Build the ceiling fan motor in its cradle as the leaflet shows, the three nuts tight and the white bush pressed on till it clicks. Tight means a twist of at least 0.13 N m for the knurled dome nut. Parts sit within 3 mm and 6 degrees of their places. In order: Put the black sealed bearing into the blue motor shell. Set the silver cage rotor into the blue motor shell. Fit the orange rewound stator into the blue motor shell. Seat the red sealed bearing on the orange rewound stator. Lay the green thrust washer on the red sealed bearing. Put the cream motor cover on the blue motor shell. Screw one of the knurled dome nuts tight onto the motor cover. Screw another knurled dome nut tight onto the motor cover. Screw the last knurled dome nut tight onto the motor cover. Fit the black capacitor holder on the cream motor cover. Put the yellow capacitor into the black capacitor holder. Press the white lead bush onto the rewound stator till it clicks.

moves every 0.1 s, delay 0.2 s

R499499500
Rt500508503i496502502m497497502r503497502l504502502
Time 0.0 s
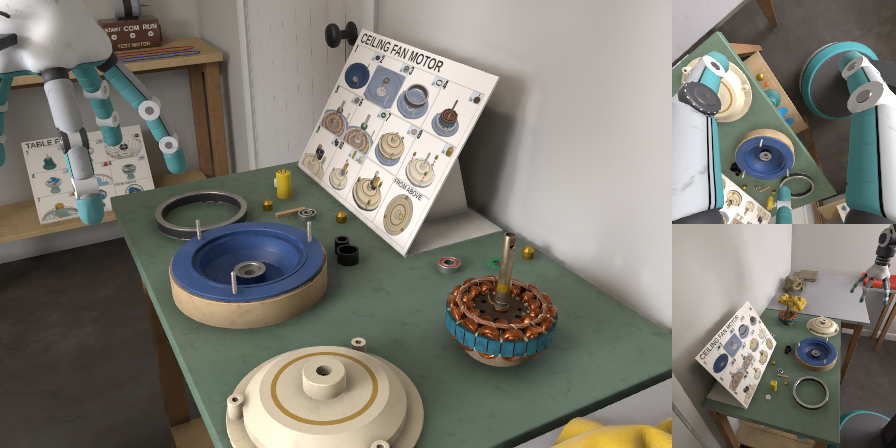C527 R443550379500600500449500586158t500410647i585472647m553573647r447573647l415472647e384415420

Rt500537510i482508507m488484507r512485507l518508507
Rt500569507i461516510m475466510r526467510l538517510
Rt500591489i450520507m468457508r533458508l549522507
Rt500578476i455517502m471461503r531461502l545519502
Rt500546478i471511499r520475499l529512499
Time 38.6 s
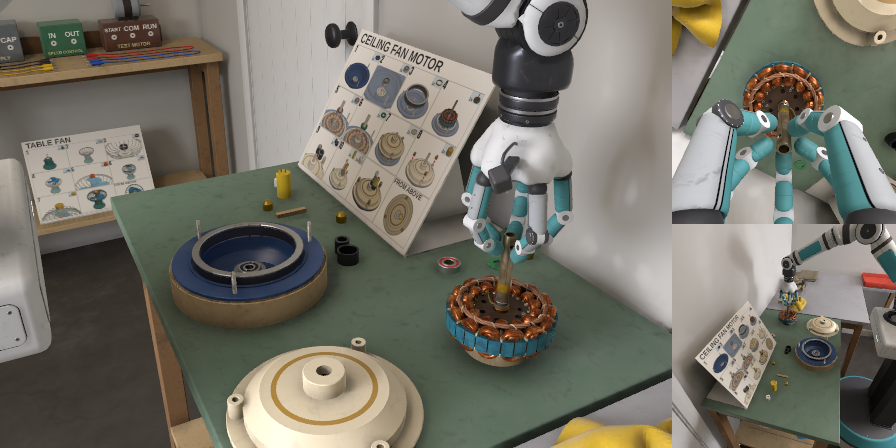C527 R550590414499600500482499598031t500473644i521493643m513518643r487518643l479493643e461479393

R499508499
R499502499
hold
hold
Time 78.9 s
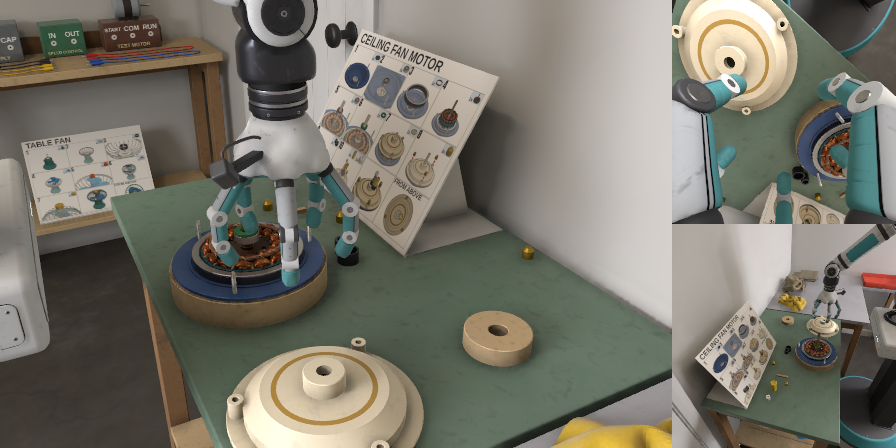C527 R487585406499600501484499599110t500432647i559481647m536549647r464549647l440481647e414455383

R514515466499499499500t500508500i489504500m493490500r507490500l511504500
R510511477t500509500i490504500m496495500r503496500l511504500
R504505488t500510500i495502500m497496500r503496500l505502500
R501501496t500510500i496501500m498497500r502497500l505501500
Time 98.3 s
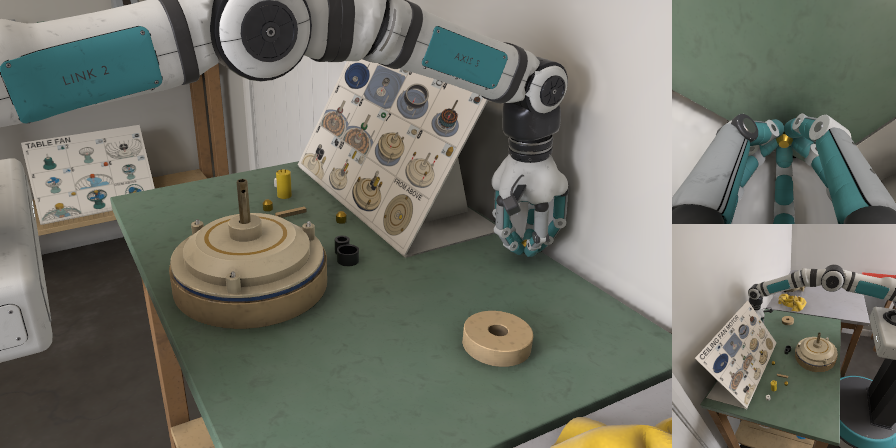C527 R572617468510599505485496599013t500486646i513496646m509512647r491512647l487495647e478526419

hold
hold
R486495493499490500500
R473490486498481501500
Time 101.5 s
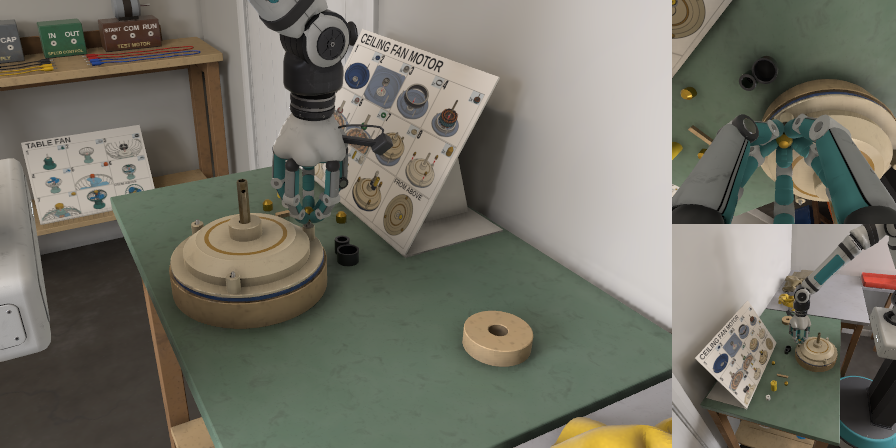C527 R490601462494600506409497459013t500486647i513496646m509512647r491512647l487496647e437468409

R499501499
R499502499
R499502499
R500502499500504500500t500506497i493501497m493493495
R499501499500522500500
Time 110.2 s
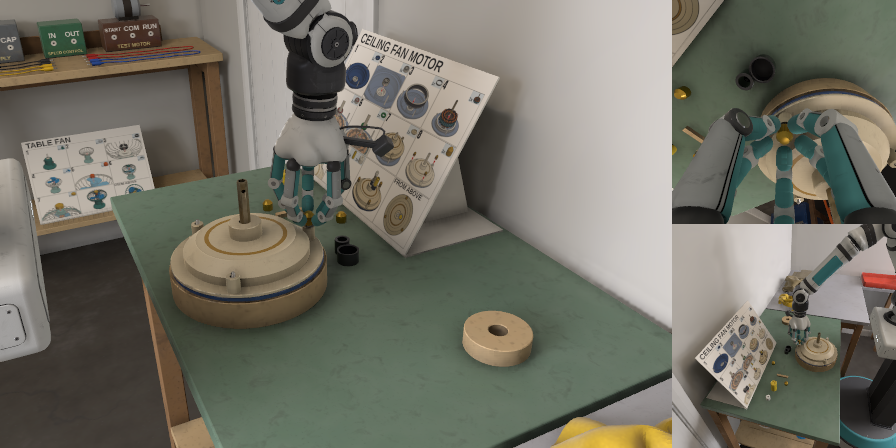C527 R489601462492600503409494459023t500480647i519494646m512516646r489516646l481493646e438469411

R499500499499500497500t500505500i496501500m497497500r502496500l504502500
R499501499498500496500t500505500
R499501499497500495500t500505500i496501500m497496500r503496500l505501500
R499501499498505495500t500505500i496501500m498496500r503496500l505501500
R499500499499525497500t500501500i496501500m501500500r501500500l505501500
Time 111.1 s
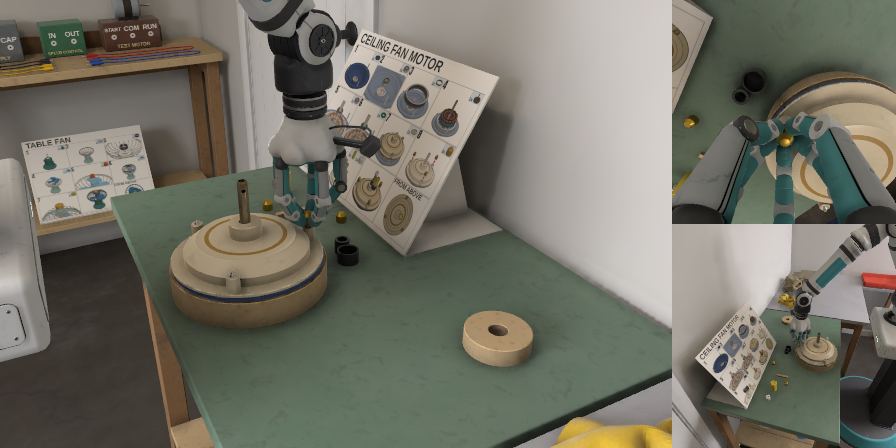C527 R489602462500600500400500493015t500485647i515494647m510513647r491513647l486496648e436468411

R499499499500553500500r506490494
R499499499500553500500m493491494
R499499499500553500500
R499499499500552500500
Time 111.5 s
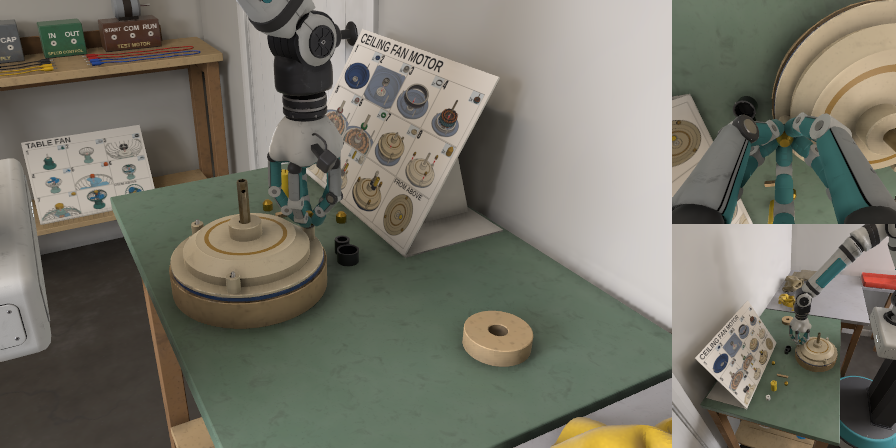C527 R489602462500600500425500566012t500486647i514495646m509512647r492511647l487495646e436468411

R499499499500552500500
R499499499501553500500
R499499499501553500500
R499499499500553500500
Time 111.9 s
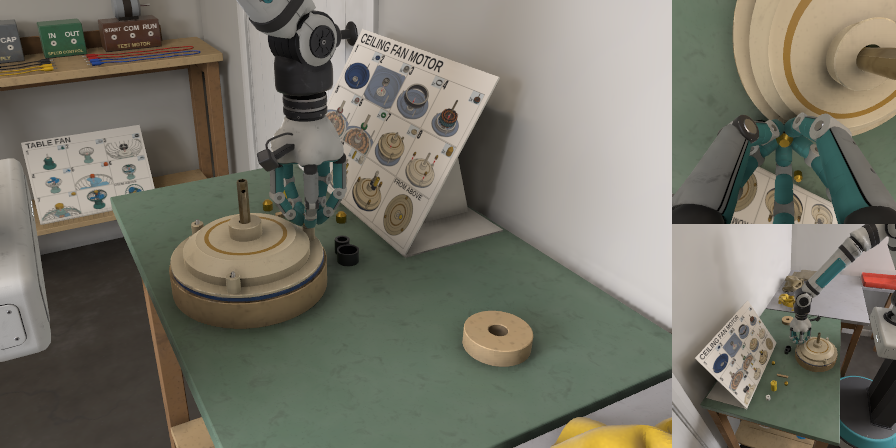C527 R489602462500600499495501600012t500486647i514495646m509512646r492511647l487495646e436468412

R499499499500553500500
R499499499500552500500
R500499499500552500500
R500499500501553500500
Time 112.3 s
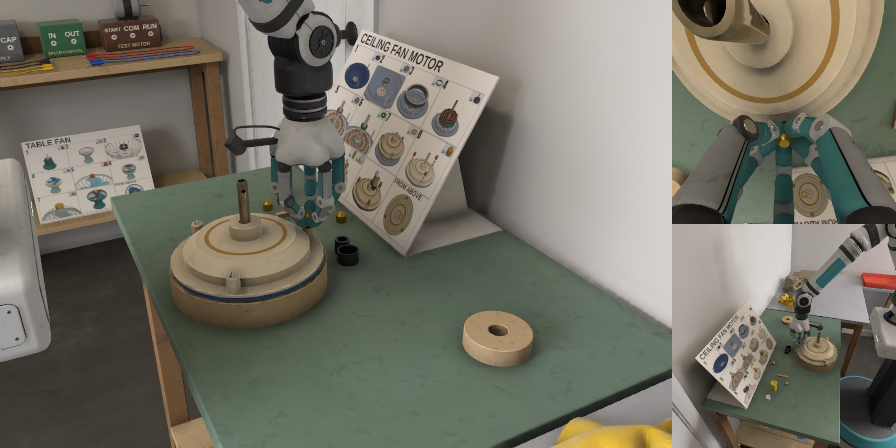C527 R489602461500600500568500573012t500486647i514495646m509512646r492511647l487495646e436468411

R500499500501553500500
R500499500500553500500i491503495m495490494l510504494
R500499500500553500500
R500499500500552499500
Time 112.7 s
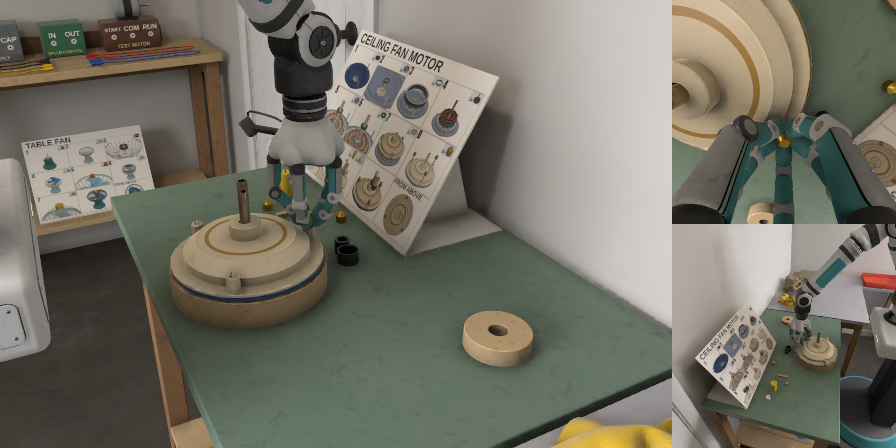C527 R489602461500600500600500502012t500486647i514495646m509512646r492511647l487495646e436468411

R500499500500552499500
R500499500501553499500
R500499499501553500500
R501499499501552500500
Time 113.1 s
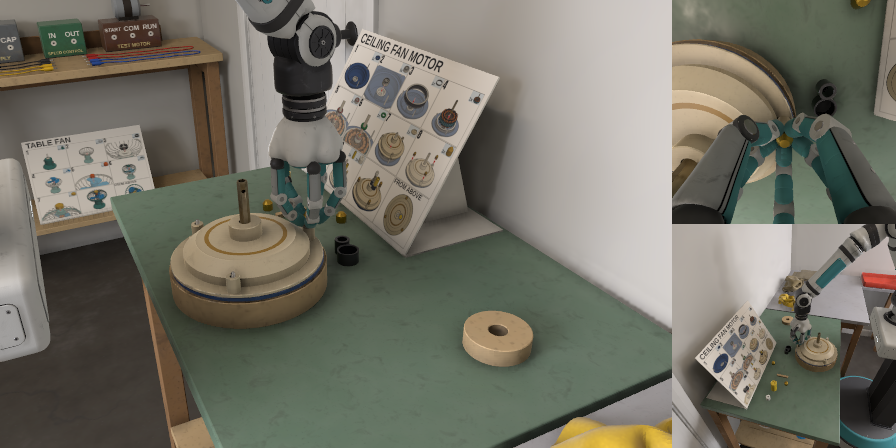C527 R489602462500600499578499438012t500486647i514495646m509512646r492511647l487496646e436469412

R501499499500552500500
R500499499500553499500
R500499499500553499500m493491495l510503494
R501499498501551501500
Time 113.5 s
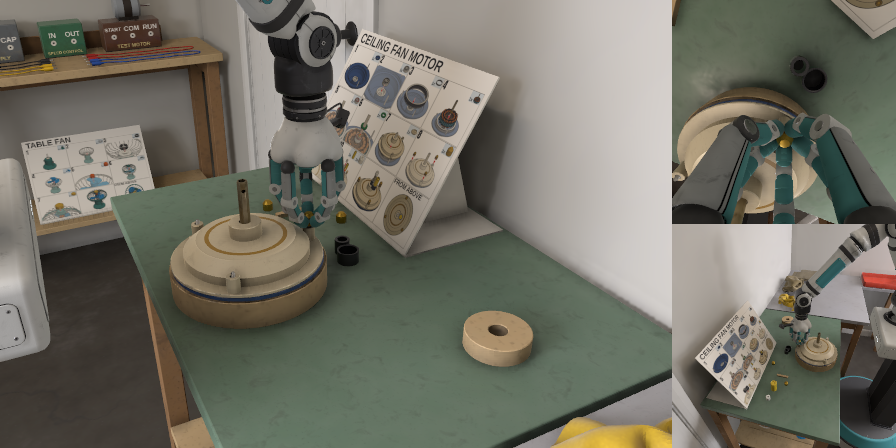C527 R489602462500600500500500400012t500486647i514495646m509512646r492511647l487496646e436469412

R502500497502536502500
R501500497501515501500
Ri492502496
hold
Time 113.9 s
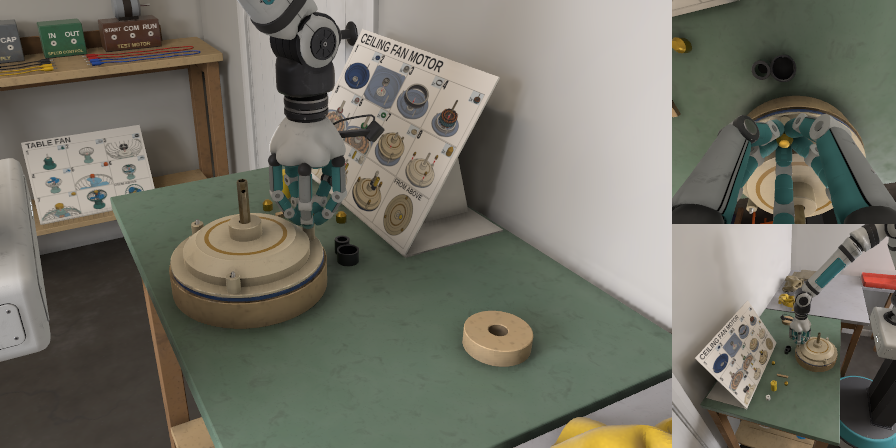C527 R489602462499600501439500421012t500486647i514495646m509512647r492511647l487495646e437468411

Rt500508496i493502497m495491495r507491494l510504494
R501498498t500504498i497501499m498496498r503496498l505502498
R500496498t500499500i500500499m500501500r500501500l499500500
R499496499499485498500i501500500
R499497500499463498500m501501499r500500499
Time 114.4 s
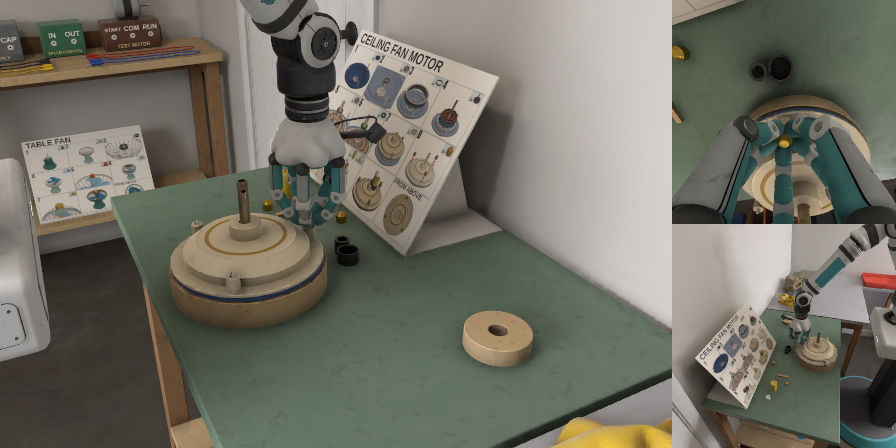C527 R489602462498600501434500425013t500486647i514496646m508513647r491512647l486495647e437468411

R499498500499451499500t500499500i501499500m501501500r500500499l500500499
R499498499500448500500t500498500i502499500m502501500r499501500l499500500
R500499498500447500500t500494499i505498499m503503500r498504499l495499499
R500499498500448500500t500495499i504499500r498504499l496499500
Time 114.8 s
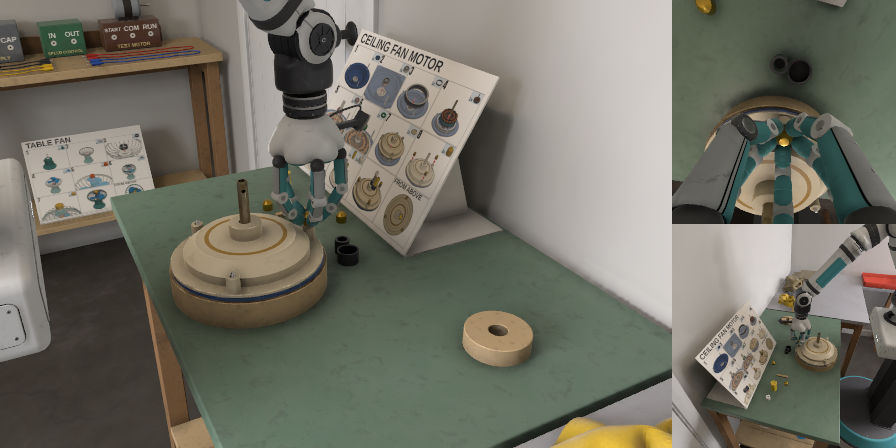C527 R489602462500600500473500404016t500485647i515495646m509514647r489513647l485494647e436468411

R499499499500448500500t500497500m501502500r499503500
R499499499500448500500r500501500
R500499499500448500500i500500501
R500499499500448500500
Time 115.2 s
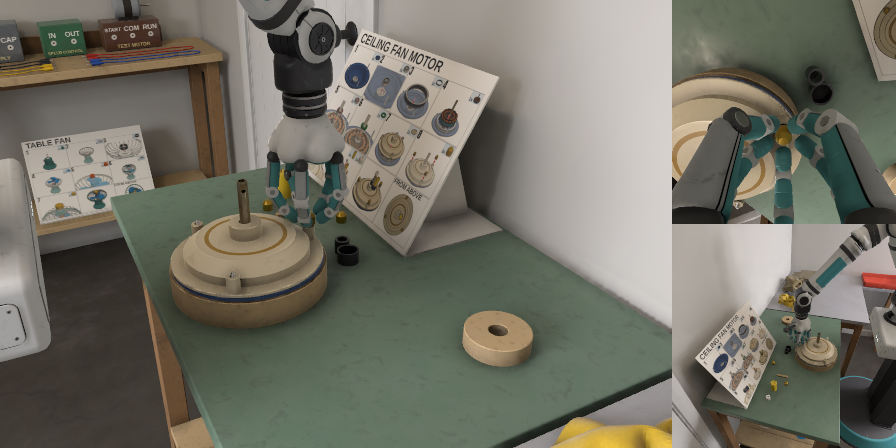C527 R489601462500600500550500413025t500479647i519494646m512516647r488516646l481494646e436468411

R500499499500448500500
R499499499500448501500m500499500
R499499498500448501500
R500499498500448500500
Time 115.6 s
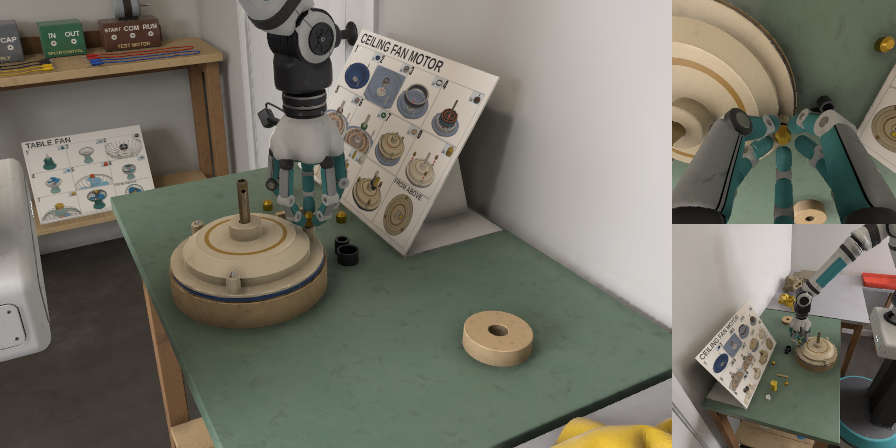C527 R489601462500600500599500484025t500480647i519494647m511517647r488516647l481494646e436468411

R500499499500447500500
R499499499500447500500
R499499499500448500500
R500499499500448500500
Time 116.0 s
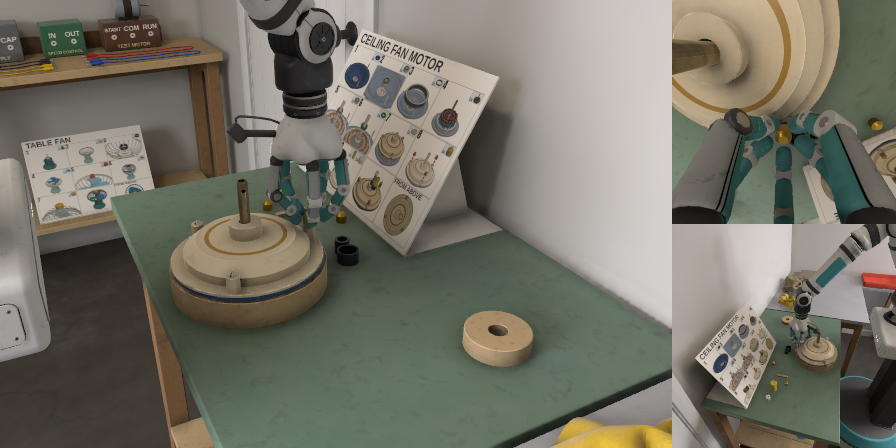C527 R489601462500600500586500551024t500480647i519494647m511516647r488516647l481494646e436468411

R500499499500448500500
R499499498500448500500
R499499498500448500500
R500499499500448500500
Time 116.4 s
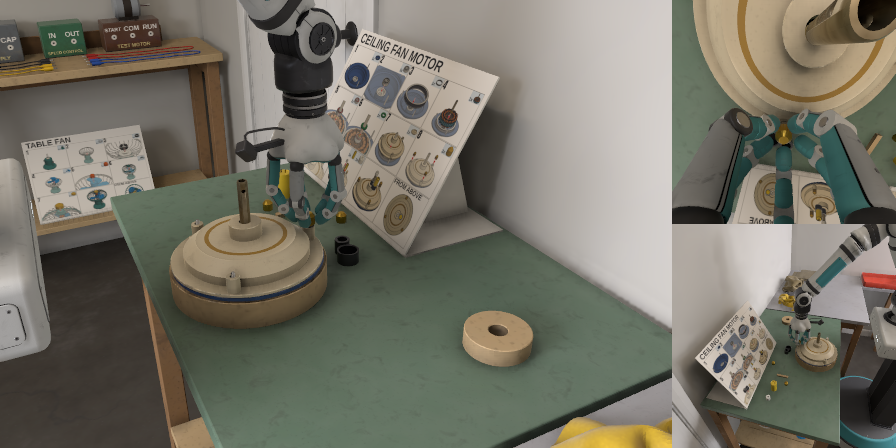C527 R489601462500600500514500599024t500480647i519494647m511516647r488516647l481494646e436468411

R500499499500448500500
R499499499500448500500
R499499499500448500500
R500499499500448500500
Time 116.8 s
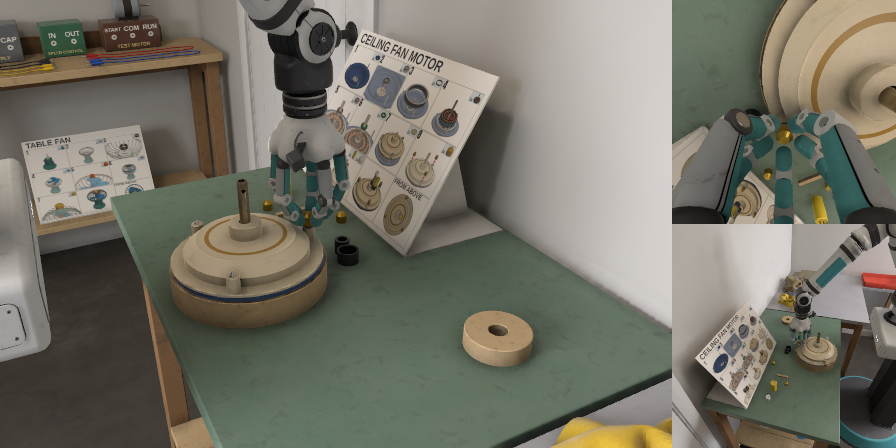C527 R489601462500600500440500580024t500480647i519494647m511516647r488516647l481494646e436468411

R500499499500448500500
R500499499500447500500
R499499499500447500500
R499499498500449500500
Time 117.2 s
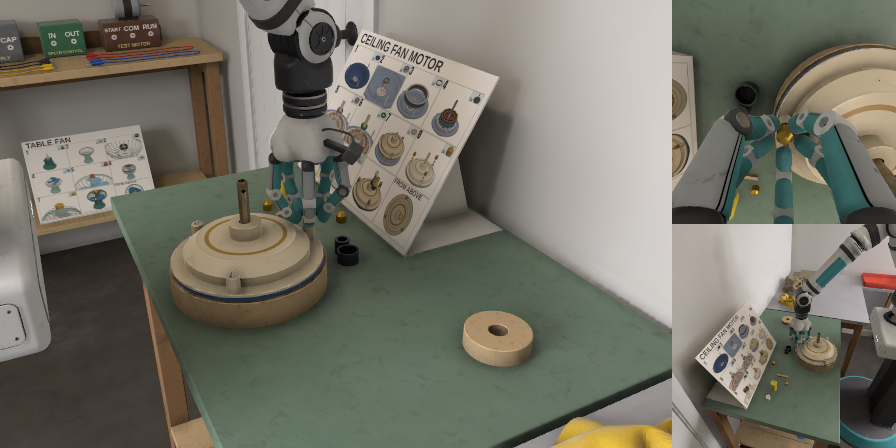C527 R489601462500600499401500513024t500480647i519494647m511516647r488516647l481494646e436468411

R500499498500464500500
R500499499500485500500
hold
R499499499501500500500
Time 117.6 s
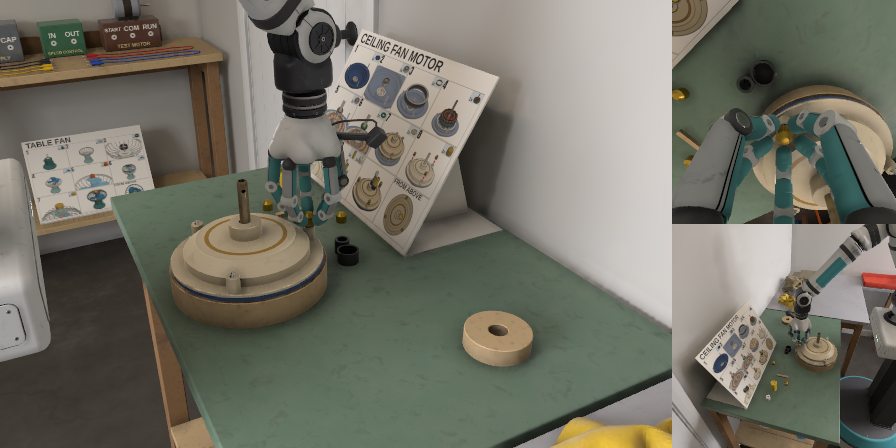C527 R489601462500600499412500453024t500480647i519494647m511516647r488516647l481494646e436468411

hold
R500499498500500500500
hold
Rt500502500i499500500m499499500
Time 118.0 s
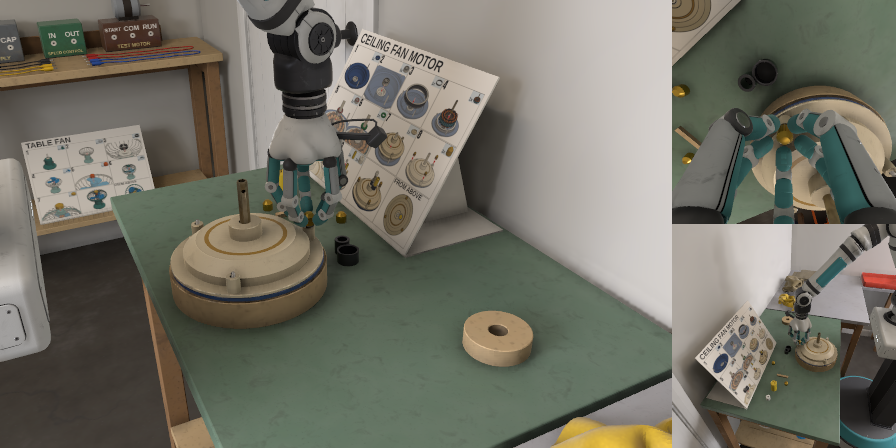C527 R489601462500600500412500452024t500480647i519494647m511516647r488516647l481494646e436468411

R499500499t500505500i496501500m497496500r503497500l504501500
R499501499t500506500i495502500r503496500l504502500
R500502499t500506500i495502500m497495500r503496500l505502500
R500502498500501500500t500506500i495502500m497495500r503496500l505502500
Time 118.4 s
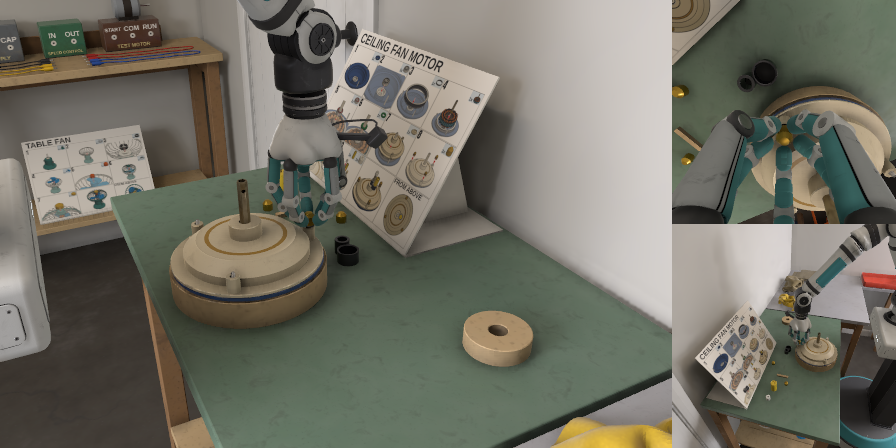C527 R489601462500600499412500452022t500481647i518494647m511515647r488516647l481494647e436468411

R500501498500516500500t500501499i499500499m500499499l505502500
R499500499500537500500t500503498i497501499m498497498r502498499l502501499
R499500499500549500500t500506496i493503496m495493495r504494496l507501496
R500500499500553500500t500510495i488505493m491490493r507490493l511502493
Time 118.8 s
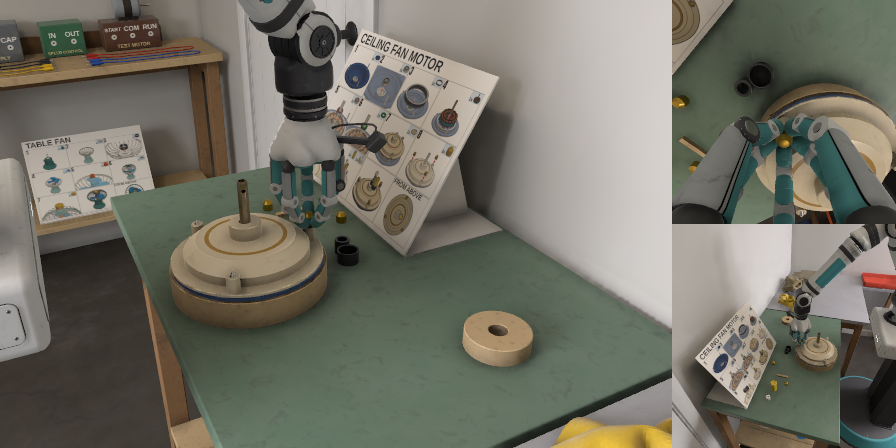C527 R489602462500600499408500461014t500486648i514495648m509512648r490513648l485496648e436468412

R500499499500553500500
R500499499500552500500
R499499499500552500500i489506494
R499499499500553499500
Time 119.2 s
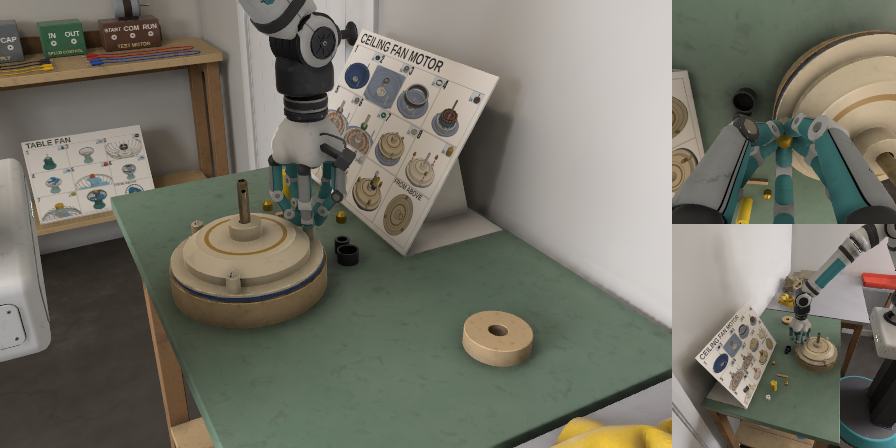C527 R489603461499600499407500536012t500487647i513495647m509511647r491512647l487496646e436469412

R499499499500553499500l511501494
R499499499500553500500
R500499499500553500500
R500499499500552500500
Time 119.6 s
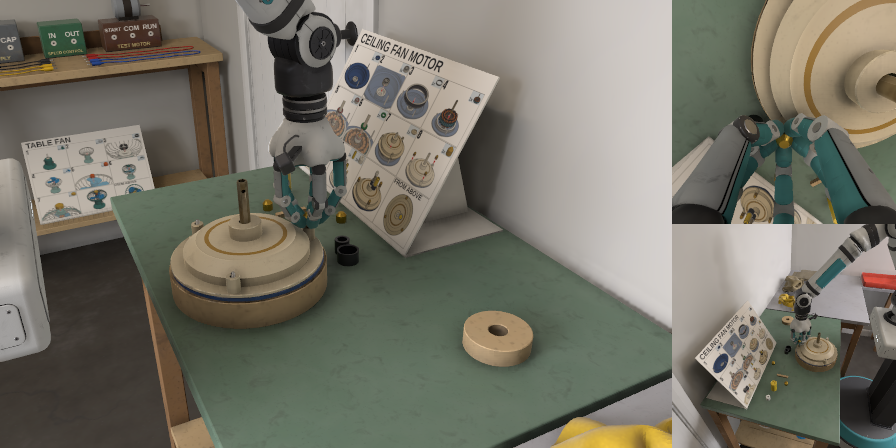C527 R489603461500600499470500595012t500487647i513495647m509511647r491512647l486496646e436469412

R500499499501552500500
R500499499500553500500
R500499499500553500500
R500499499500553499500
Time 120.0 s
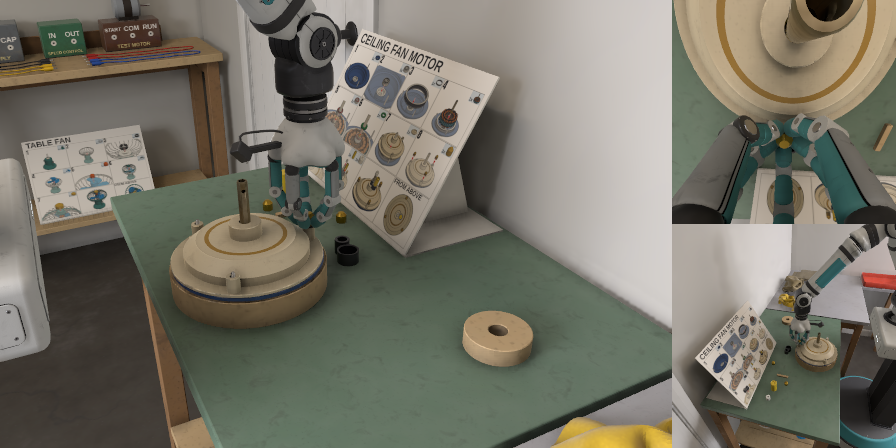C527 R489603461499600500538500593012t500487647i513495647m509511647r491512647l487496646e436469412

R500499499500553499500
R500499499500552500500i490507494m491491494l511500494
R500499499500552500500
R500499499500553500500
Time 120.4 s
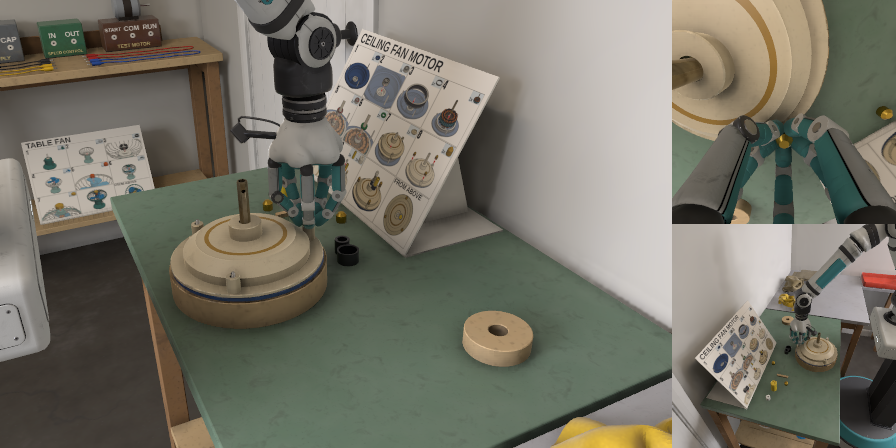C527 R489603462500600500596500528012t500487647i513495647m509511647r491512647l487496646e436469412

R500499499500553500500
R500499498500552500500
R500499498500552499500r509492494
R500499498500553499500
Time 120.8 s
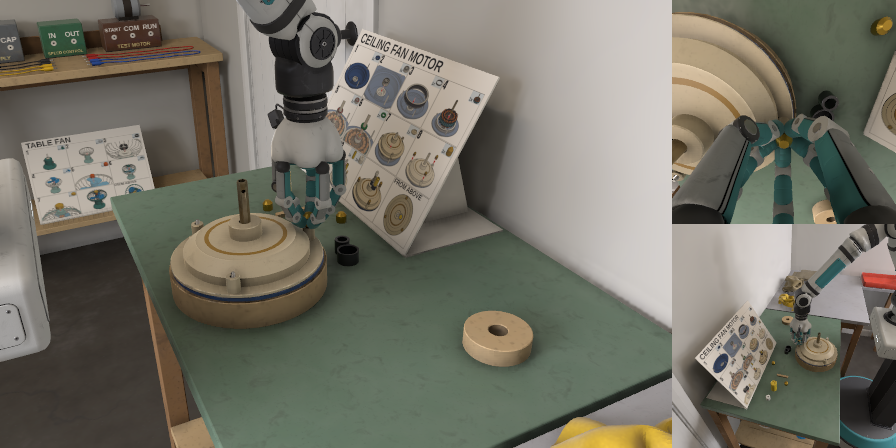C527 R489603462499600500591500459012t500487647i513496647m508512647r490511647l486495647e436469412

R500499498500553500500
R500499498500553500500
R500499498500552500500
R499499498500552500500i490506493m493491493r509492493l512502493
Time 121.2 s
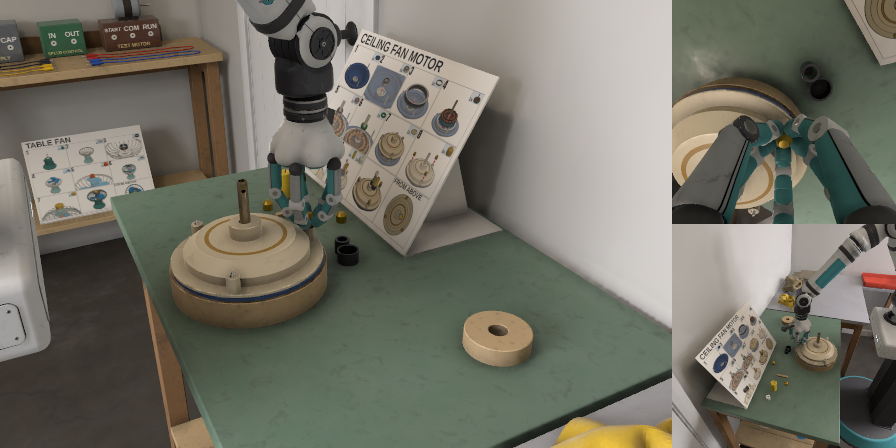C527 R489603462500600500525500403012t500486647i513496647m508512647r490511647l486495647e436469412

R499499498500553500500
R500499498500545500500
R500499498500524500500
hold
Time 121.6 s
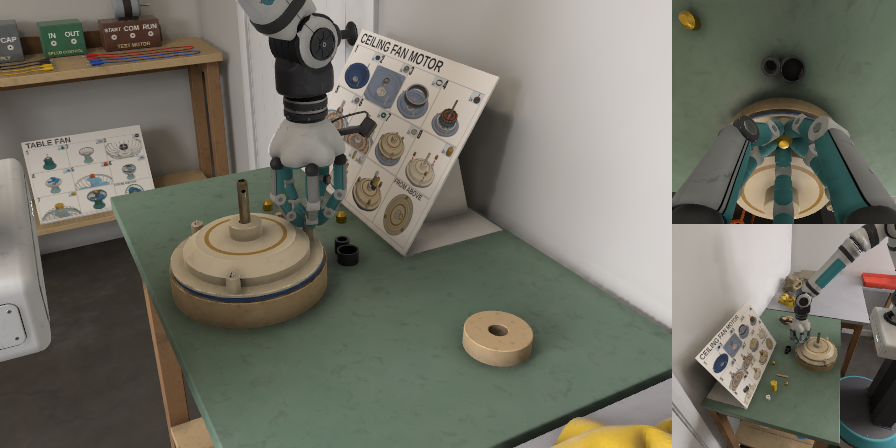C527 R489603462500600500450500414012t500487647i513496646m508512647r491512647l486495646e436469412

hold
R499497498t500507496i491505495m494492495r508493494l510502494
R499495498500496500500t500503499i496502498m498497498r503497498l504501498
R500495498500478500500t500499500i500500499m500501500r500501500l499500500
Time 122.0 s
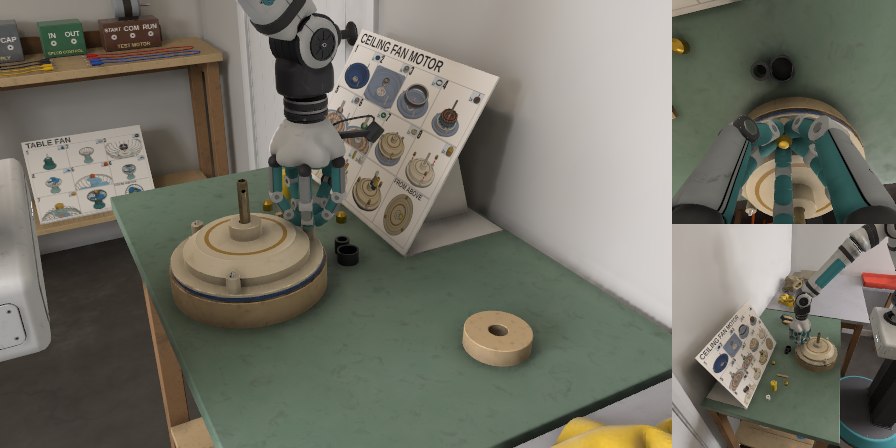C527 R489603462500600500439500421012t500487647i513496646m508512647r490512647l486495646e436469412

R500495498500458500500i501500500
R499496499500449500500m501501500r500501500
R499499499500448500500t500500499i501500500l500500499
R499500499500448500500t500499499i503499500m502502500r498502500l499500499
